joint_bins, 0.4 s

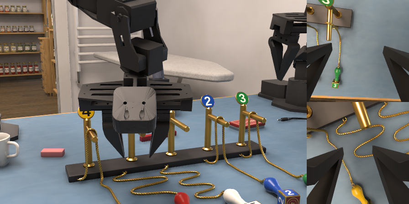R joints 33 30 79 12 82 48, 418 -192 64, -26 8 -96, 31 95 0, 37. L joints 42 34 53 11 102 49, 391 117 162, -24 -2 -97, -8 100 0, 66. Camera 885 -333 249, -92 33 -22, 34 94 0

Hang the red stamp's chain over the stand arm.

130 140 130 138 107 163 171 128 128 128 128 128 128 255
